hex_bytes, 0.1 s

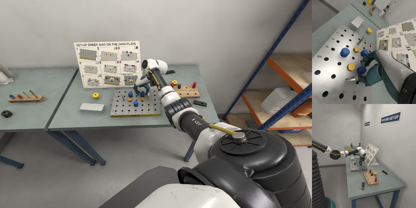R -88 625 605, 0 100 0, -99 0 15, 36, tips 15 21 124, 24 70 125, 6 72 125, -10 43 57, -22 41 51. Base. Head -35 50. Camera 678, 0 77 63, 100 0 0

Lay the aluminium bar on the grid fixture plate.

80382C7608007FF8C04DF80180C806800800800800800800800800800800800800800800800800800
